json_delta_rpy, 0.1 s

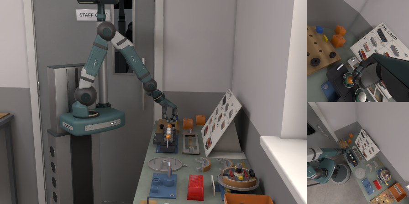R 252 406 85, 0 0 -100, 46 89 0, 0, tips 15 40 123, 23 53 124, 6 54 124. Base. Camera 1625 -812 627, -76 61 -23, 62 78 1

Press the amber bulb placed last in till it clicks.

{"arm": {"position": {"x": 0.2, "y": 0.0, "z": -0.4}, "grip": 0.02, "thumb": {"thumb_x": -0.6, "thumb_y": -5.6, "thumb_z": 2.3}, "index": {"index_x": 0.5, "index_y": 3.3, "index_z": 1.7}, "middle": {"middle_x": 0.1, "middle_y": 3.2, "middle_z": 1.7}}}
